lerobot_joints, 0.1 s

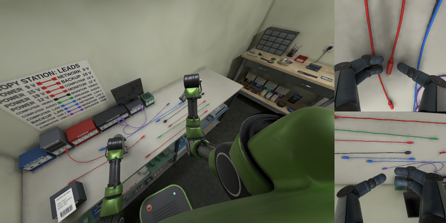R joints 17 24 117 -21 -102 -135, 584 -383 1106, 27 12 -96, -39 92 0, 16, tips 0 -17 130, 12 16 131, -12 16 131. L joints -15 0 103 -13 -63 -160, 531 127 851, 4 0 -100, 100 5 4, 26, tips 0 22 129, 12 -21 130, -12 -21 130. Torso joints 660. Base. Head -24 50. Camera 104 -32 1661, 58 -26 -77, -41 -91 0
{"right_j1.pos": 16.6, "right_j2.pos": 24.3, "right_j3.pos": 117.3, "right_j4.pos": -21.0, "right_j5.pos": -102.4, "right_j6.pos": -135.0, "right_grip.pos": 13, "right_thumb_x.pos": 0.0, "right_thumb_y.pos": -16.8, "right_thumb_z.pos": 129.8, "right_index_x.pos": 11.5, "right_index_y.pos": 16.4, "right_index_z.pos": 131.0, "right_middle_x.pos": -11.5, "right_middle_y.pos": 16.3, "right_middle_z.pos": 130.7, "left_j1.pos": -14.8, "left_j2.pos": 0.4, "left_j3.pos": 103.5, "left_j4.pos": -13.3, "left_j5.pos": -63.3, "left_j6.pos": -160.5, "left_grip.pos": 21, "left_thumb_x.pos": 0.0, "left_thumb_y.pos": 22.1, "left_thumb_z.pos": 129.4, "left_index_x.pos": 11.5, "left_index_y.pos": -20.8, "left_index_z.pos": 130.5, "left_middle_x.pos": -11.5, "left_middle_y.pos": -21.0, "left_middle_z.pos": 130.1, "t1.pos": 659.7, "forward.pos": 0.0, "left.pos": 0.0, "turn_left.pos": 0.0, "pan.pos": -24.0, "tilt.pos": 50.1}

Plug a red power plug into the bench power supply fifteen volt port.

{"right_j1.pos": 16.6, "right_j2.pos": 24.3, "right_j3.pos": 117.3, "right_j4.pos": -21.0, "right_j5.pos": -102.4, "right_j6.pos": -135.0, "right_grip.pos": 13, "right_thumb_x.pos": 0.0, "right_thumb_y.pos": -16.8, "right_thumb_z.pos": 129.9, "right_index_x.pos": 11.5, "right_index_y.pos": 16.9, "right_index_z.pos": 130.9, "right_middle_x.pos": -11.5, "right_middle_y.pos": 17.1, "right_middle_z.pos": 130.8, "left_j1.pos": -15.0, "left_j2.pos": 0.4, "left_j3.pos": 103.3, "left_j4.pos": -13.5, "left_j5.pos": -63.2, "left_j6.pos": -160.2, "left_grip.pos": 21, "left_thumb_x.pos": 0.0, "left_thumb_y.pos": 22.2, "left_thumb_z.pos": 129.3, "left_index_x.pos": 11.5, "left_index_y.pos": -21.8, "left_index_z.pos": 130.5, "left_middle_x.pos": -11.5, "left_middle_y.pos": -21.5, "left_middle_z.pos": 130.5, "t1.pos": 659.6, "forward.pos": 0.0, "left.pos": -0.1, "turn_left.pos": 0.0, "pan.pos": -24.0, "tilt.pos": 50.1}
